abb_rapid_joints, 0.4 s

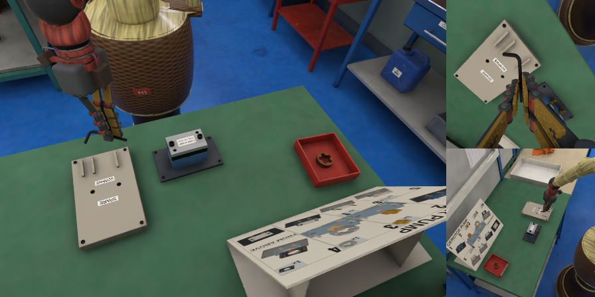R joints 5 -5 45 101 10 29 -81, 527 -20 130, 17 7 -98, -91 38 -13, 5. Torso joints 263. Base. Camera 953 166 619, -59 11 -80, 11 99 5
MoveAbsJ [5.1,-5.0,45.1,101.2,9.6,29.3,-80.9], vmax, fine, tool0;
g_MoveTo 5.0;
Set_torso [262.9];
Set_base [0.0,0.0,0.0];

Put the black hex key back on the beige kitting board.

MoveAbsJ [13.7,-17.2,63.5,98.6,37.4,21.5,-139.3], vmax, fine, tool0;
g_MoveTo 0.0;
Set_base [0.0,-0.1,0.0];
